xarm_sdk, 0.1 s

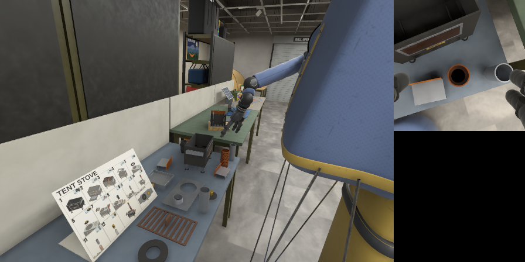R 495 -559 278, 35 -11 -93, -30 -95 0, 134, tips 0 -79 177, 15 77 179, -15 77 179. Base. Camera 182 664 721, 39 -85 -34, -90 -43 5
arm.set_servo_cartesian([494.9, -558.5, 277.8, -179.9, -21.6, -17.6])
arm.set_gripper_position(750)
arm.move_thumb(0.0, -79.4, 177.0)
arm.move_index(15.2, 77.5, 178.6)
arm.move_middle(-15.2, 77.5, 178.6)
base.move(0.0, 0.0, 0.0)

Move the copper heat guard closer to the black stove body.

arm.set_servo_cartesian([494.7, -550.9, 247.0, -180.0, -21.2, -30.8])
arm.set_gripper_position(661)
arm.move_thumb(0.0, -72.8, 177.0)
arm.move_index(15.2, 66.3, 178.5)
arm.move_middle(-15.2, 66.3, 178.5)
base.move(0.0, 0.1, 0.0)
